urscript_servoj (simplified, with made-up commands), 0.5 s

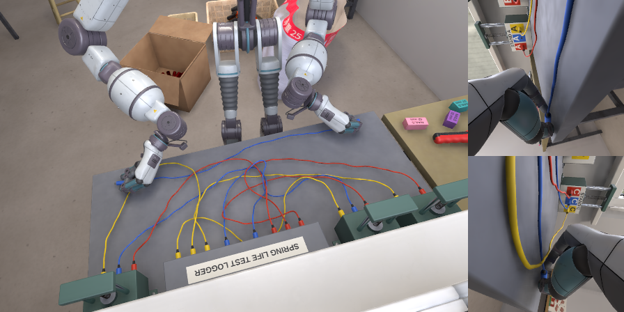R joints 13 52 -43 113 -35 -89 38, 470 -465 14, 3 -87 -49, 100 1 6, 10, tips 19 37 153, 23 80 155, 8 54 93. L joints -13 14 -19 121 -67 -92 23, 295 353 14, -29 82 -49, -93 -36 -6, 10, tips 20 -37 153, 23 -80 155, 9 -55 93. Torso joints 529. Camera 966 -82 828, -57 -1 -82, 6 100 -6
right: servoj([0.2230, 0.9041, -0.7539, 1.9782, -0.6044, -1.5447, 0.6666])
right: rq_move(234)
right: set_thumb([0.019, 0.037, 0.153])
right: set_index([0.023, 0.080, 0.155])
right: set_middle([0.008, 0.054, 0.093])
left: servoj([-0.2286, 0.2363, -0.3362, 2.1098, -1.1663, -1.6127, 0.3964])
left: rq_move(233)
left: set_thumb([0.020, -0.037, 0.153])
left: set_index([0.023, -0.080, 0.155])
left: set_middle([0.009, -0.055, 0.093])
set_torso([0.529])

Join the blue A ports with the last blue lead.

right: servoj([0.2232, 0.9051, -0.7532, 1.9810, -0.6012, -1.5433, 0.6656])
right: rq_move(253)
right: set_thumb([0.021, 0.043, 0.153])
right: set_index([0.024, 0.075, 0.155])
left: servoj([-0.2293, 0.2367, -0.3355, 2.1140, -1.1636, -1.6120, 0.3954])
left: rq_move(255)
left: set_thumb([0.022, -0.043, 0.153])
left: set_index([0.024, -0.072, 0.154])
left: set_middle([0.008, -0.054, 0.092])
